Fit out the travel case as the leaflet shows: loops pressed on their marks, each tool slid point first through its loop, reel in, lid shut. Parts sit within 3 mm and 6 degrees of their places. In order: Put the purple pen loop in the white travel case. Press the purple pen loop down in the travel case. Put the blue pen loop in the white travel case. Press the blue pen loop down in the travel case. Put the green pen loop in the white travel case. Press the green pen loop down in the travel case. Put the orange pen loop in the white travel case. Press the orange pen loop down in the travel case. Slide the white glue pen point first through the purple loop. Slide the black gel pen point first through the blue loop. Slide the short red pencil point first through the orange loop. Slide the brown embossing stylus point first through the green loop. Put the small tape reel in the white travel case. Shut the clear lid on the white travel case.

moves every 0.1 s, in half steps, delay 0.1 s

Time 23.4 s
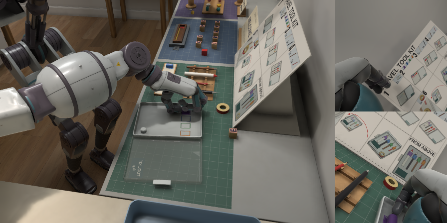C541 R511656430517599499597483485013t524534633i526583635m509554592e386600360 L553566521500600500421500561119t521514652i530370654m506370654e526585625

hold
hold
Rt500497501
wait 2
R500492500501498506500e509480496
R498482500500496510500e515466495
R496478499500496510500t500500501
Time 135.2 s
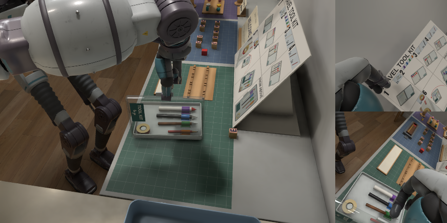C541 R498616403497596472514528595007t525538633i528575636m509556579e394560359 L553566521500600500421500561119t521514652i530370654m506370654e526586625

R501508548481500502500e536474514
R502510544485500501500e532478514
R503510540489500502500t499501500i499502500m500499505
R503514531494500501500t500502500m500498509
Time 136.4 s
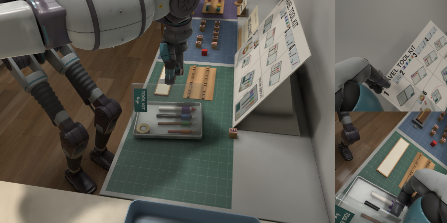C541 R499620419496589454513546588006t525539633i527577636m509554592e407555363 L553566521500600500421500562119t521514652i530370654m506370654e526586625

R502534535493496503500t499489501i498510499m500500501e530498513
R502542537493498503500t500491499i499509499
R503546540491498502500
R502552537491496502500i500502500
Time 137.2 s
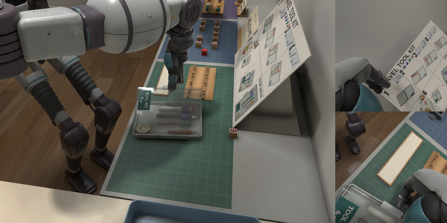C541 R500638433495583444508556582026t524526633i525591635m509554593e422560370 L553566521500600500421500561119t521514652i530370654m506370654e526585625

R501532513496500499500
R500524510496500499500
R500516510
R501510513498500500500
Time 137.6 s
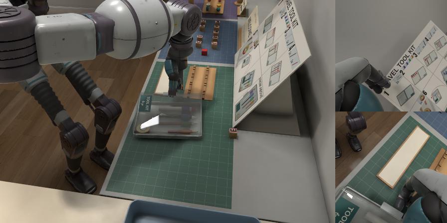C541 R500646436495581441507559581026t524526633i525591635m509554593e426562372 L553566521500600500421500561119t521514652i530370654m506370654e526586625

R501506515
R501502515
R501498515
R501496513
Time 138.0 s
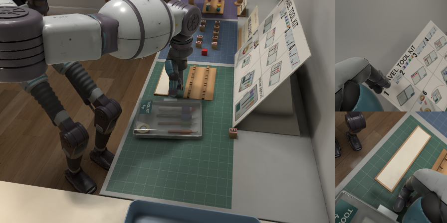C541 R500647439495580440507560580026t524526633i525591635m509554593e428563374 L553566521500600500421500561119t521514652i530370654m506370654e526586625

R502494511
hold
hold
hold
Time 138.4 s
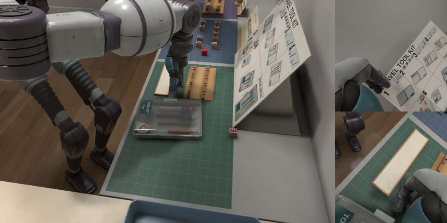C541 R501646441495580441507560580026t524526633i525591635m509554593e429562375 L553566521500600500421500561119t521514652i530370654m506370654e526586625

R499476498506500501500
R499450496512500501500e476482486
R500428490521502499500e458478476
R499420485528502496500e446490469
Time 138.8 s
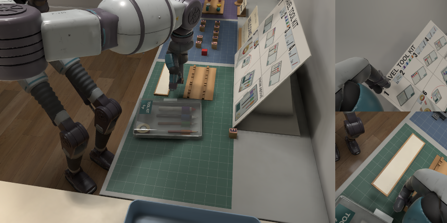C541 R501641441495583444507556582026t524526633i525591635m509554593e427561373 L553566521500600500421500562119t521514652i530370654m506370654e526585625

R498430481531502497500e440506466
R499444479535500498500e444520468
R501450480535500498500e445522471
R503454480533502497500
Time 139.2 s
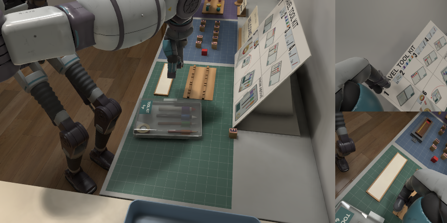C541 R500627439497593464508536593026t524526633i525591635m509554593e415561366 L553566521500600500421500562119t521514652i530370654m506370654e526586625

R501462486527502498500
R498474489521502499500
R499486494
R500498498504500501500
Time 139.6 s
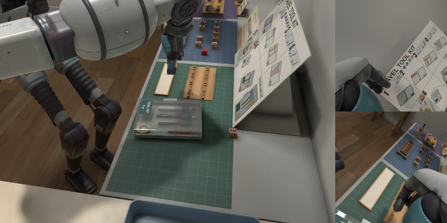C541 R500618436499599484510516598026t524526633i525591635m509554593e407565362 L553566521500600500421500562119t521514652i530370654m506370654e526585625

hold
hold
hold
hold
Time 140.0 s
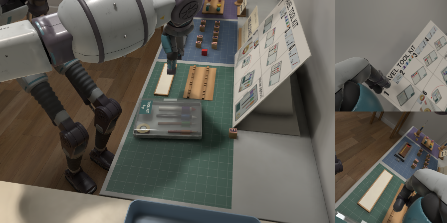C541 R500618436499599486510514599026t524526633i525591635m509554593e406566362 L553566521500600500421500561119t521514652i530370654m506370654e526585625

hold
hold
hold
hold
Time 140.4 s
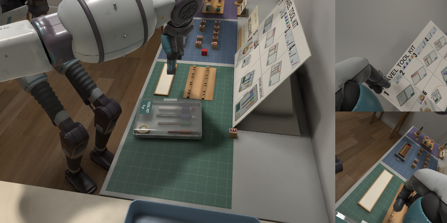C541 R500618436499599486510514599026t524526633i525591635m509554593e406566362 L553566521500600500421500561119t521514652i530370654m506370654e526585625

hold
hold
hold
hold
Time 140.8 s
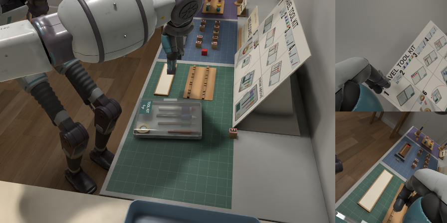C541 R500618436499599486510514599026t524526633i525591635m509554593e406566362 L553566521500600500421500561119t521514652i530370654m506370654e526585625

done
